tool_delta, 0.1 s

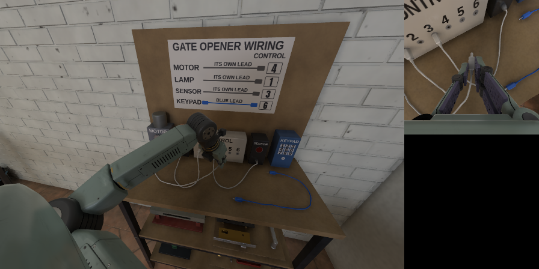R 78 386 448, 33 86 39, 77 0 -64, 12. Base. Head 36 29. Camera 491, 0 49 87, 100 0 0

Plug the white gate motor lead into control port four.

R516491518510500484495 B500500500 E499500
